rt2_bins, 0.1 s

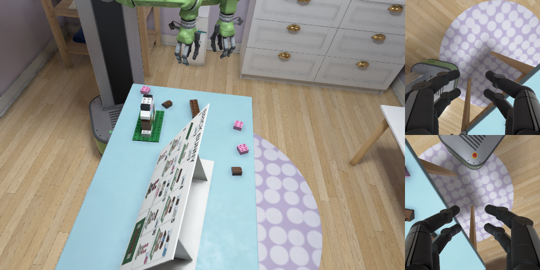R 344 264 823, 0 0 -100, -63 78 0, 42, tips 19 -29 147, 18 29 147, -18 29 146, -18 -29 146. L 331 433 823, 0 0 -100, 98 18 0, 43, tips 18 29 147, 18 -29 147, -18 -29 146, -18 29 146. Base. Camera 1311 -83 1498, -60 28 -75, 36 93 7

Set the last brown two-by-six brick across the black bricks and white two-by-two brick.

0 128 128 128 128 128 128 170 128 128 128 128 128 128 128 128 128 128 128 128 128 128 128 128 128 128 169 128 128 128 128 128 128 128 128 128 128 128 128 124 146 118
